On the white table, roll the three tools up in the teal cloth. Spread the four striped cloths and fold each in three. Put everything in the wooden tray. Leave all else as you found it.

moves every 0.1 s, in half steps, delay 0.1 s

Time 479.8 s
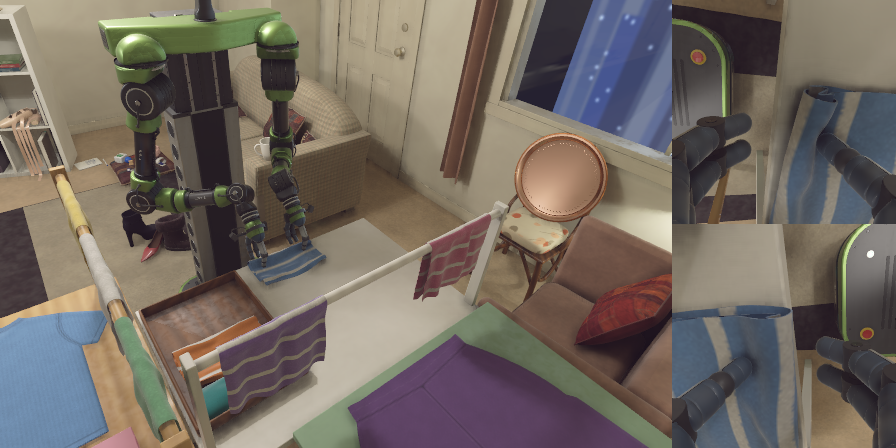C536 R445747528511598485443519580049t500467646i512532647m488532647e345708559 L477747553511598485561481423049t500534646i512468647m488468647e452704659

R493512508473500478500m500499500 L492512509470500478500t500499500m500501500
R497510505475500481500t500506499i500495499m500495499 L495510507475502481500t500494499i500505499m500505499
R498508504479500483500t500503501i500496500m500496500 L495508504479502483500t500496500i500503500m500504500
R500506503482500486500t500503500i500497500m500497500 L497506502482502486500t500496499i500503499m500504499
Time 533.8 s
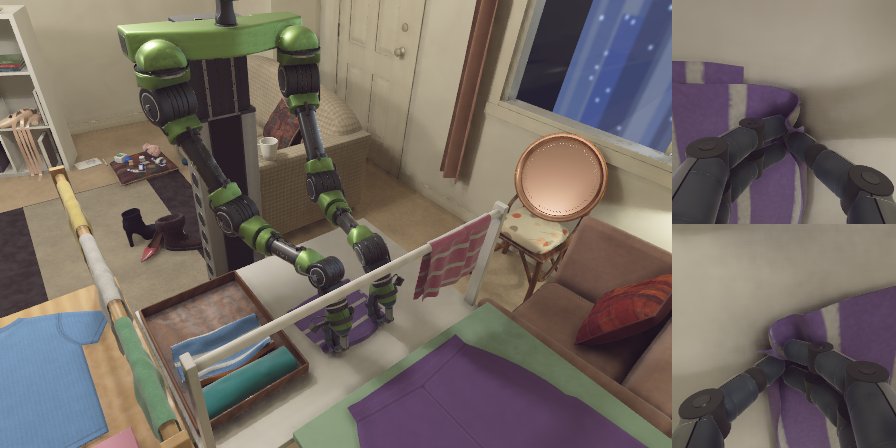C536 R514746439499600501445498583000t500492647i512508647m488506648e436686506 L545746465499600502562502422000t500511647i512494648m488495648e499688556

R498506501i500493499 Lt500481491i500515493m500515493
Rt500509496i500493497m500493497 Lt500476487i500519490m500519490
Rt500518491i500488493m500487494 Li500518491
Rt500524486i500483490m500482491
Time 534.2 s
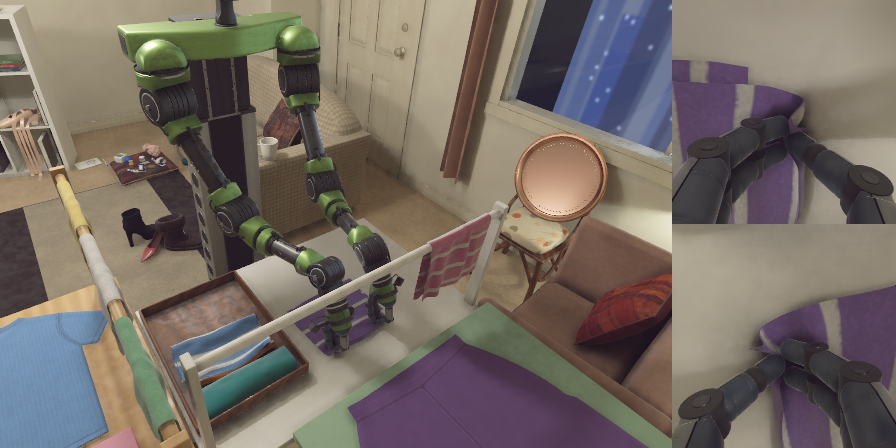C536 R514746439499600501445498583000t500493646i512506647m488506647e437686506 L545746465499600502562502422000t500509646i512496647m488496647e499689556

Rt500522487 L500506503
Ri500484492
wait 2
R497502502 L500502503499500498500
R495498507499500498500 L498498504
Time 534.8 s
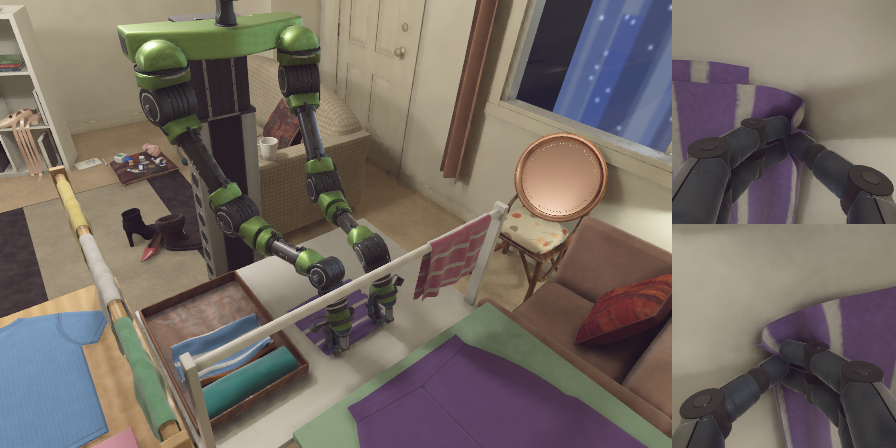C536 R514746439499600501445498583000t500495645i512505646m488504646e436686506 L546746465499600502562502422000t500509646i512496647m488496647e499689556

R492490509496500495500 L497490505495500497500
R490482513493500495500 L493482508493500495500
R487474516492500493500t500520489 L492472512489500493500
R485466520489500493500 L490466513489500493500
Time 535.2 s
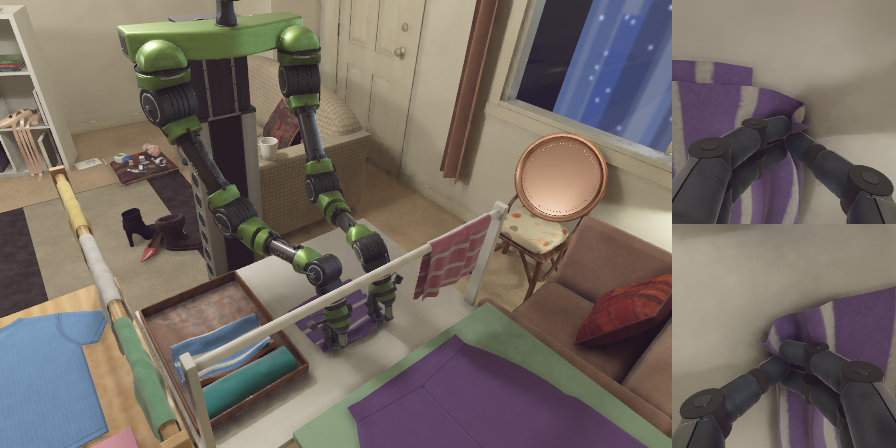C536 R513743440501600499445502583000t500496644i512505646m488501645e433690508 L545744465501600499562498422000t500509646i512496647m488496647e497691559

R482464522489500493500m500488494 L486462518489500493500
R480460523489500493500 L485460520491500492500
R478456527489500493500 L480456526491500492500
R476452531492500493500 L475452530491500492500
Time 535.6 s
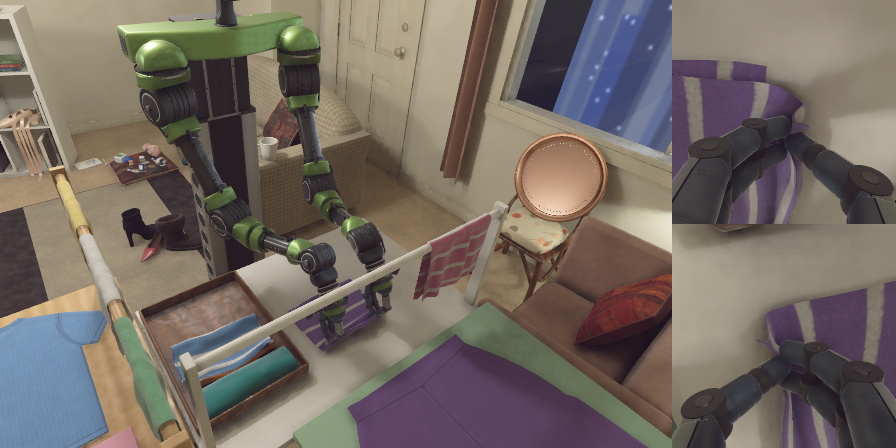C536 R510737443506600493445509583000t500496644i512505646m488501645e428695513 L543737468506600493562491422000t500509646i512496647m488496647e494696565

R473446537492500493500 L472446535491500495500
R470444536492500493500 L469444538491500495500
R472448535492500493500 L473450537492500493500
R477460529493500495500 L476458531
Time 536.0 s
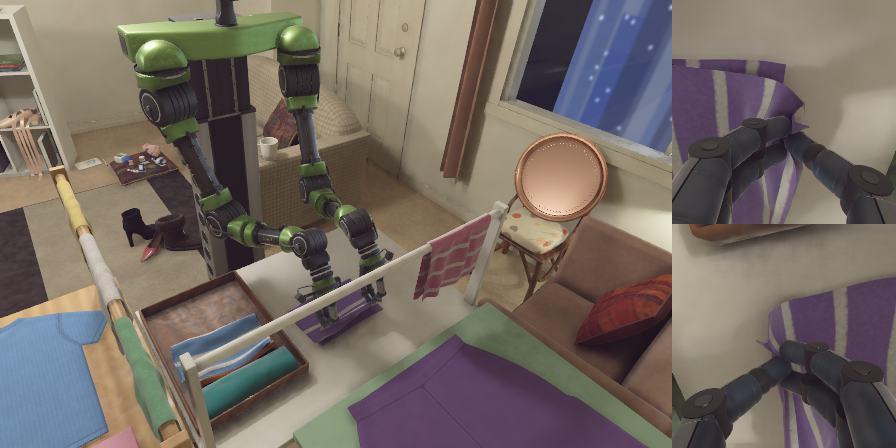C536 R506728449510599488446515582000t500496644i512505646m488501645e423700519 L538728473509599488561485422000t500509646i512496647m488496647e490700571

R485474520 L485474520498500497500
hold
hold
L498500501
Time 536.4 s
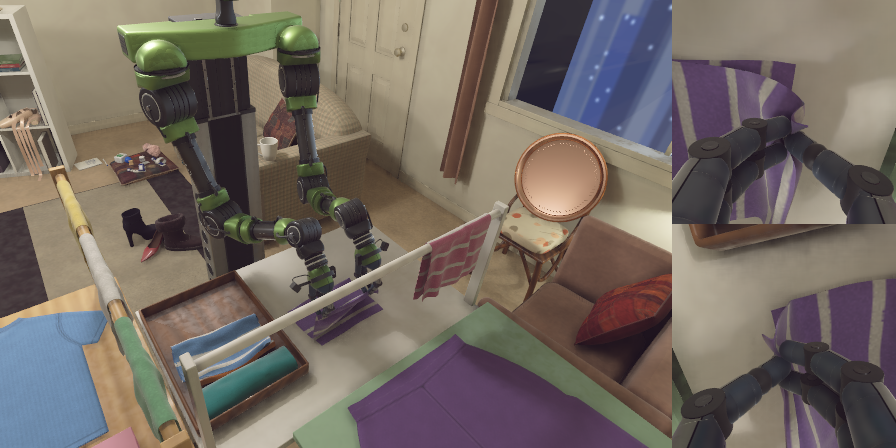C536 R504725451511598486446517582000t500496644i512505646m488501645e421701520 L537725476510599487561483423000t500509646i512496647m488496647e489701573

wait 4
R498500501
hold
hold
hold
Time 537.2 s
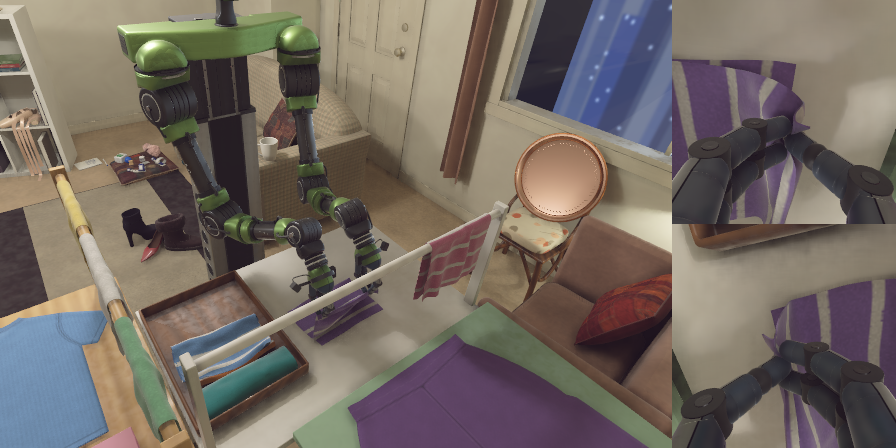C536 R504725451511599487446517582000t500496644i512505646m488501645e421701520 L537725476510599487561483423000t500509646i512496647m488496647e489701573

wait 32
B494500500
B480500500
B464500500
B455500500
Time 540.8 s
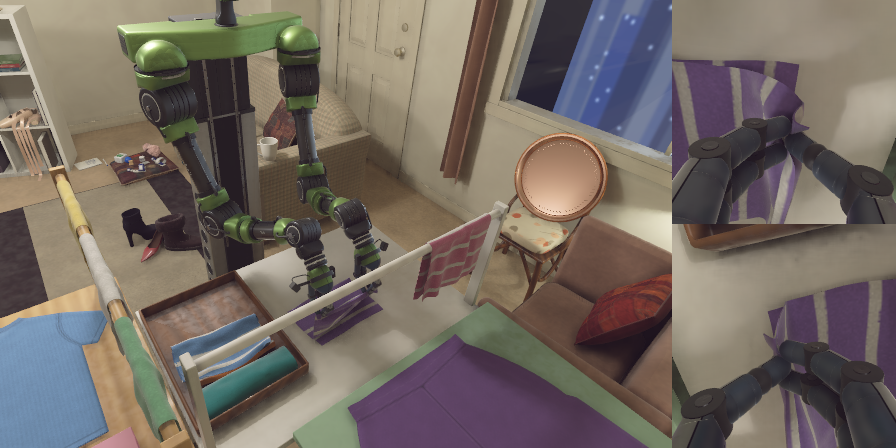C536 R502726454510599487446516582000t500496644i512505646m488501645e416701526 L535726479510599487561484423000t500509646i512496647m488496647e485702579

B457500501
B469500501
L505508493500500500500 B486500500
hold
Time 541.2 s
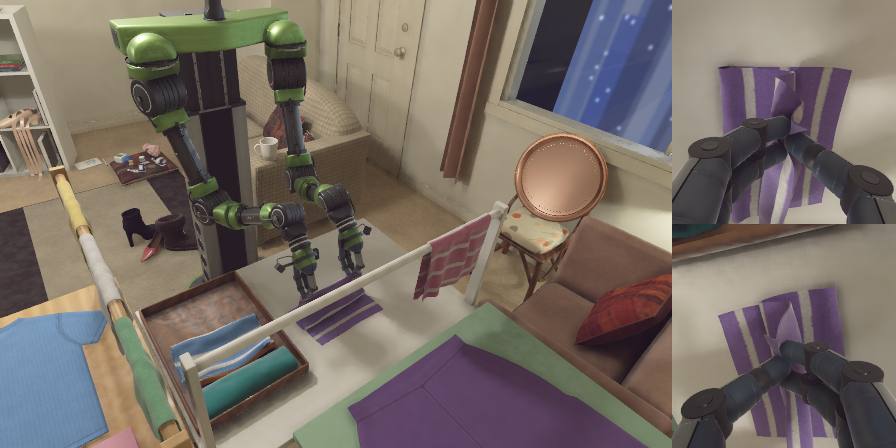C536 R491723469511598486446518582000t500496644i512505646m488501645e409701536 L523723494511598486561482423000t500509646i512496647m488496647e477701589

hold
hold
L495496507
hold
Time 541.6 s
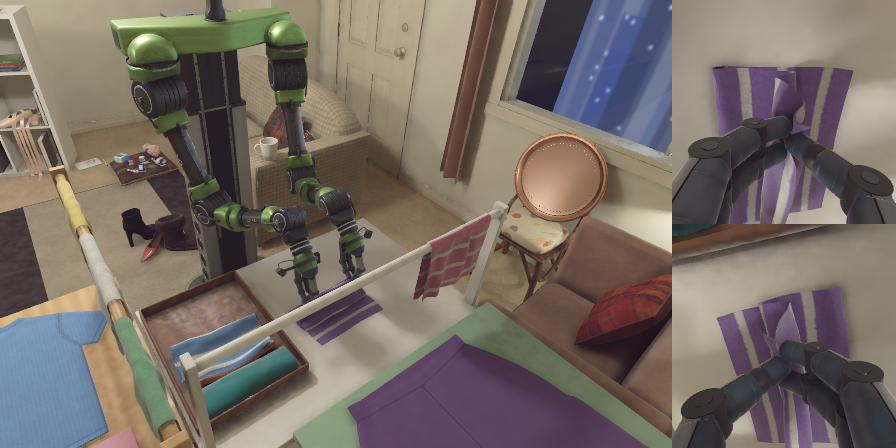C536 R493725466510599487446517582000t500496644i512505646m488501645e409701536 L525725491510599487561483423000t500509646i512496647m488496647e477702589

hold
hold
hold
hold
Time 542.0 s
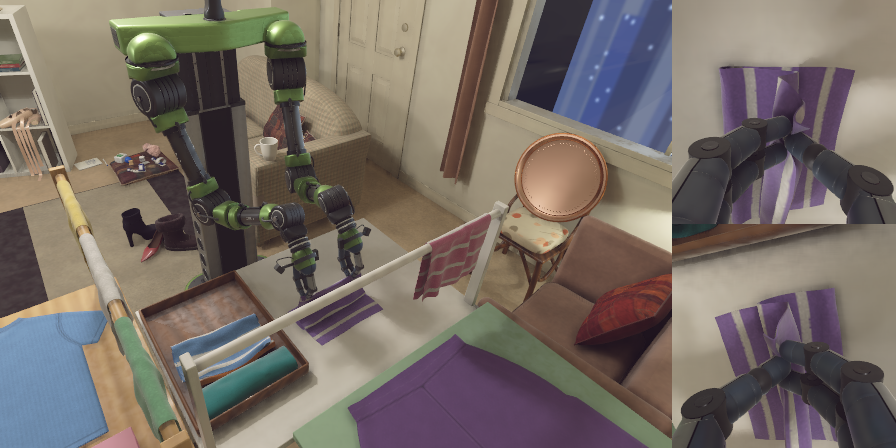C536 R492725467511599487446517582000t500496644i512505646m488501645e409701536 L524725492511598486561483423000t500509646i512496647m488496647e477702589

hold
hold
hold
hold
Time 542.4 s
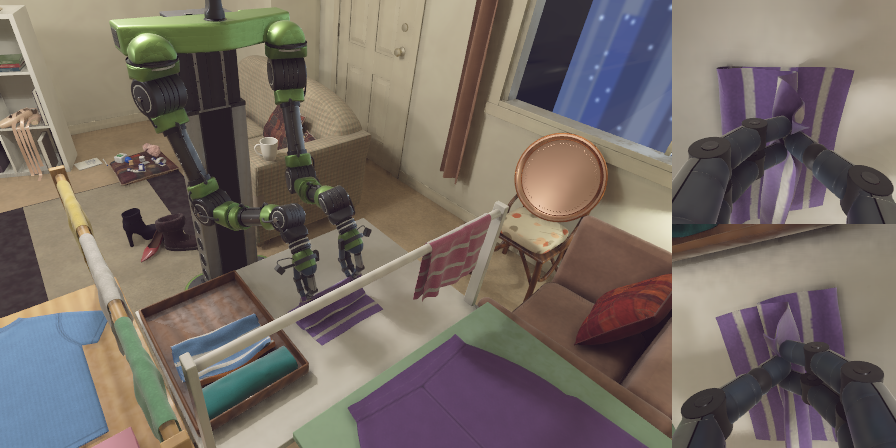C536 R492725467511599487446517582000t500496644i512505646m488501645e409701536 L525725492511598486561483423000t500509646i512496647m488496647e477702589

R498500501 L498500501
R493494508499500498500 L493494508499500498500
R486486518496500498500 L485486517496500498500
R476480531495500497500 L472478530493500495500
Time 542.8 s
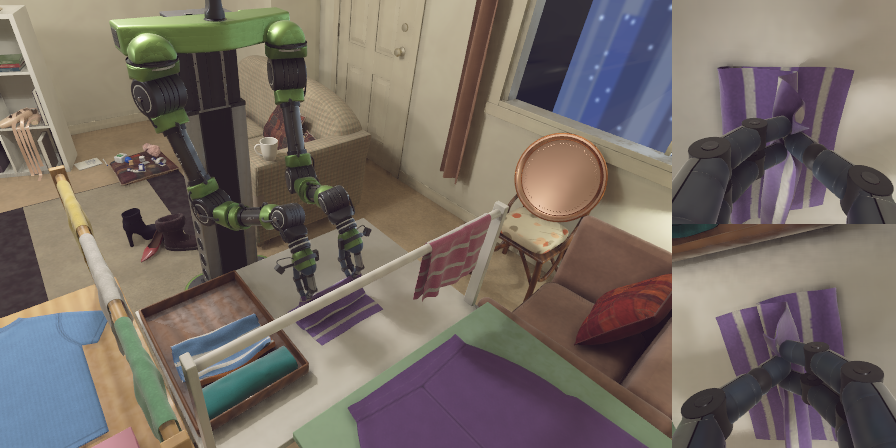C536 R492724467511598486446517582000t500496644i512505646m488501645e409701536 L524724492511598486561482423000t500509646i512496647m488496647e477702589

R467474542492500493500 L463472540492500493500
R462476548492500493500 L458474546492500493500
R459478551489500493500 L457478549492500493500
R460486552491500495500 L456486550491500495500
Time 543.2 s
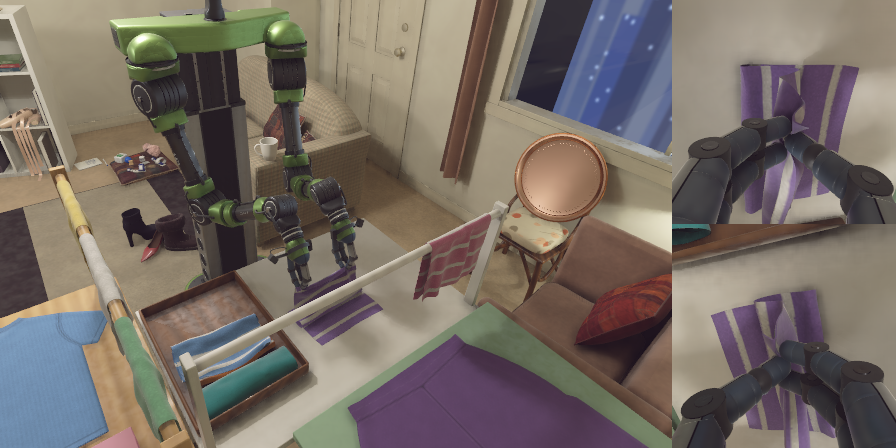C536 R486720474515597482446523581000t500497644i512505646m488501645e402705542 L518720499515597481560476424000t500509646i512496647m488496647e472705597

R458494554491502495500 L454494552489500493500
R457502555489502493500 L455502556489500493500
R454510557489500493500 L454510557491500492500
R452518559489500493500 L452518559491500492500
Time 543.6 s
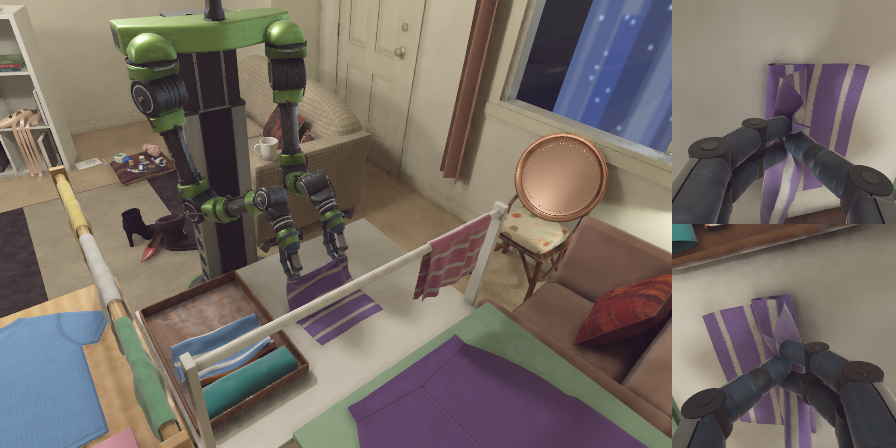C536 R479719483518595476448530580000t500497644i512505646m488501645e392709550 L511719507518595476559470425000t500509646i512497647m488496647e467709609

R452524559491500492500 L452524559491500492500
R452528559491500492500 L454528557489500493500
R454530557491500492500 L455530556489500493500
R455532556489500493500 L457532555491500495500
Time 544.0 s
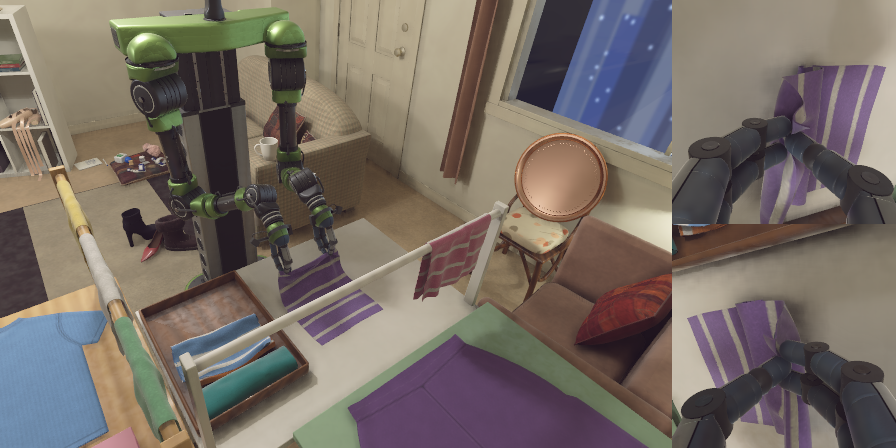C536 R472723492522593471449537578000t500497644i512505646m488501645e379711558 L504723516522593471558463427000t500509646i512497647m488496647e463711623

R457534552491500495500 L457534555492500493500
R459536551491498495500 L457536552492500493500
R460538550492498493500 L459538551492500493500
R460542550492498493500 L460542550491500495500
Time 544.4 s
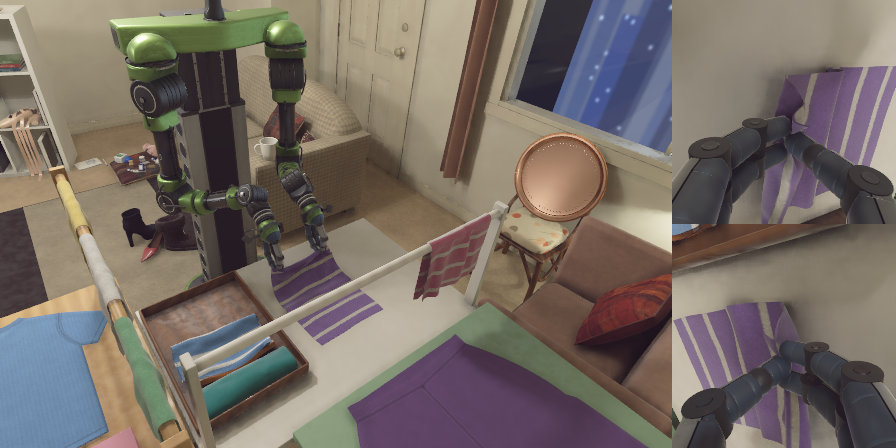C536 R465728500526591466450542576000t500497644i512505646m488501645e366711564 L497728524526591467556458429000t500509646i512497647m488496647e460711637

R460542547491498495500 L460542547491500495500
R462542545491498495500 L462542545491500495500
R465540543491498495500 L465540543492500493500
R468538540492500493500 L468536540492500493500
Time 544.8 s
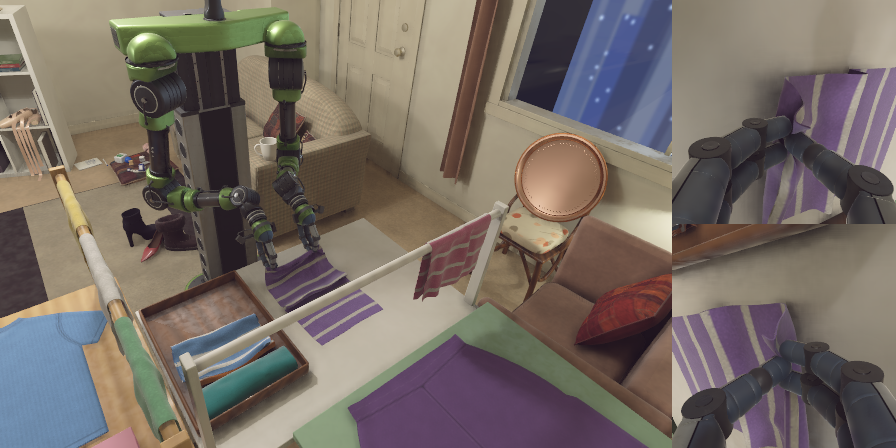C536 R459734507529588462451548573000t500497644i512505646m488501645e353709567 L491734531529588462555453431000t500509646i512497647m488496647e460709650

R470534539493500495500 L470534536492500493500
R472530535493500495500 L472530535
R473528534 L475530533495500497500
R475528530495500497500 L475528530495500497500
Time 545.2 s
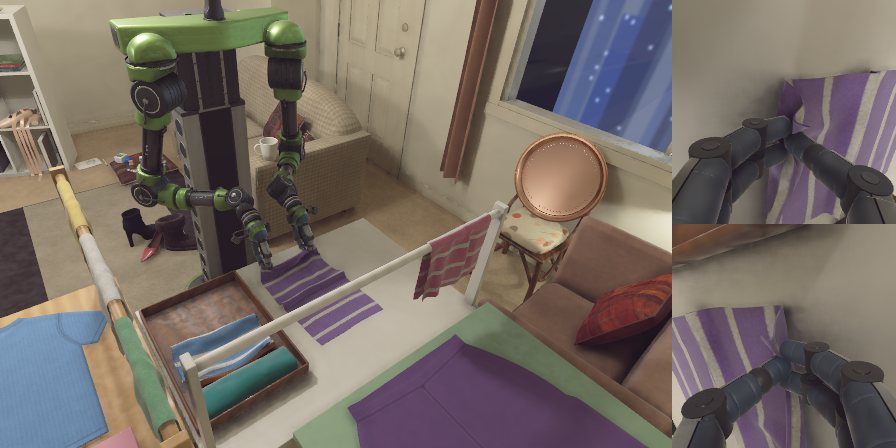C536 R454739512531586459452552571000t500497644i512505647m488501645e345706567 L486739537531586459554449433000t500509646i512497647m488496647e463706657

R477526529 L477526529
R482522522498500497500 L480520523496500498500
R486516518498500497500 L486516518
L493510511499500498500
